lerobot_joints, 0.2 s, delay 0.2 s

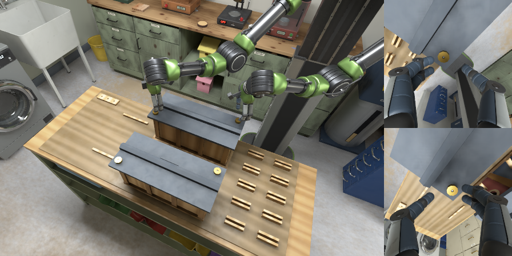R joints 35 45 60 -42 -107 -91, 552 -636 253, 0 -1 -100, 71 71 -1, 53, tips 0 -36 145, 12 34 146, -12 34 146. L joints -48 40 68 42 -108 96, 431 -276 252, 1 0 -100, -82 -57 -1, 53, tips 0 36 145, 12 -34 146, -12 -34 147. Torso joints 792. Base. Camera 1113 -236 936, -58 -23 -78, -41 91 4
{"right_j1.pos": 34.9, "right_j2.pos": 44.5, "right_j3.pos": 59.5, "right_j4.pos": -41.8, "right_j5.pos": -106.9, "right_j6.pos": -91.2, "right_grip.pos": 42, "right_thumb_x.pos": 0.0, "right_thumb_y.pos": -35.8, "right_thumb_z.pos": 145.1, "right_index_x.pos": 11.5, "right_index_y.pos": 34.1, "right_index_z.pos": 146.0, "right_middle_x.pos": -11.5, "right_middle_y.pos": 34.5, "right_middle_z.pos": 146.2, "left_j1.pos": -48.3, "left_j2.pos": 39.8, "left_j3.pos": 67.8, "left_j4.pos": 41.6, "left_j5.pos": -107.5, "left_j6.pos": 96.2, "left_grip.pos": 42, "left_thumb_x.pos": 0.0, "left_thumb_y.pos": 35.7, "left_thumb_z.pos": 145.5, "left_index_x.pos": 11.5, "left_index_y.pos": -34.4, "left_index_z.pos": 146.5, "left_middle_x.pos": -11.5, "left_middle_y.pos": -34.3, "left_middle_z.pos": 146.6, "t1.pos": 791.7, "forward.pos": 0.0, "left.pos": 0.0, "turn_left.pos": 0.0}

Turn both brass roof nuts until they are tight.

{"right_j1.pos": 37.2, "right_j2.pos": 39.8, "right_j3.pos": 75.3, "right_j4.pos": -44.8, "right_j5.pos": -113.6, "right_j6.pos": -101.3, "right_grip.pos": 44, "right_thumb_x.pos": 0.0, "right_thumb_y.pos": -36.8, "right_thumb_z.pos": 145.1, "right_index_x.pos": 11.5, "right_index_y.pos": 35.1, "right_index_z.pos": 146.0, "right_middle_x.pos": -11.5, "right_middle_y.pos": 35.7, "right_middle_z.pos": 146.2, "left_j1.pos": -52.9, "left_j2.pos": 35.6, "left_j3.pos": 83.0, "left_j4.pos": 43.9, "left_j5.pos": -113.0, "left_j6.pos": 107.5, "left_grip.pos": 44, "left_thumb_x.pos": 0.0, "left_thumb_y.pos": 37.1, "left_thumb_z.pos": 145.4, "left_index_x.pos": 11.5, "left_index_y.pos": -35.8, "left_index_z.pos": 146.4, "left_middle_x.pos": -11.5, "left_middle_y.pos": -35.5, "left_middle_z.pos": 146.6, "t1.pos": 791.7, "forward.pos": 0.1, "left.pos": 0.0, "turn_left.pos": 0.0}
